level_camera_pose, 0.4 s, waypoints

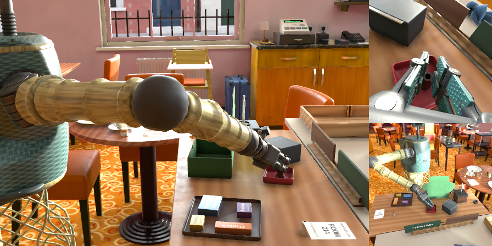R 315 550 1341, 62 55 56, 67 0 -75, 17. Base. Camera 1408, -1 29 96, 100 2 0
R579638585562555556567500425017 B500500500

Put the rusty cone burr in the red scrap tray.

R579638585562555556567500425039
